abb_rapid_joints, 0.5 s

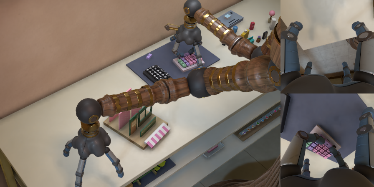R joints 49 10 -24 91 4 -100 103, 548 -492 44, 0 0 -100, -61 -79 0, 28, tips 0 -24 163, 133 0 168, 0 24 163, -128 0 171. L joints -42 45 87 98 -45 -98 39, 630 358 157, 0 0 -100, 0 -100 0, 195, tips 0 110 179, 110 0 179, 0 -110 179, -110 0 179. Torso joints 531. Base. Camera 151 1156 1469, 25 -65 -72, -92 -39 3
T_ROB_R: MoveAbsJ [48.6,10.1,-23.8,91.1,4.0,-100.3,103.2], vmax, fine, tool0;
T_ROB_R: g_MoveTo 28.2;
T_ROB_R: Set_thumb [0.0,-23.5,163.3];
T_ROB_R: Set_index [132.9,-0.1,168.4];
T_ROB_R: Set_middle [0.3,24.3,162.9];
T_ROB_R: Set_ring [-128.2,-0.1,170.5];
T_ROB_L: MoveAbsJ [-42.4,45.0,86.8,97.8,-45.4,-97.7,39.1], vmax, fine, tool0;
T_ROB_L: g_MoveTo 195.4;
T_ROB_L: Set_thumb [0.0,109.7,178.9];
T_ROB_L: Set_index [109.8,0.0,178.8];
T_ROB_L: Set_middle [0.0,-109.8,178.8];
T_ROB_L: Set_ring [-109.8,0.0,178.8];
Set_torso [531.3];
Set_base [0.0,0.0,0.0];

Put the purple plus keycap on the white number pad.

T_ROB_R: MoveAbsJ [48.7,10.2,-23.7,91.0,4.1,-100.1,103.1], vmax, fine, tool0;
T_ROB_R: g_MoveTo 33.4;
T_ROB_R: Set_thumb [0.0,-26.5,163.0];
T_ROB_R: Set_index [129.7,-0.1,170.5];
T_ROB_R: Set_middle [0.3,27.5,163.2];
T_ROB_R: Set_ring [-124.4,-0.1,172.2];
Set_base [-0.1,0.0,0.0];
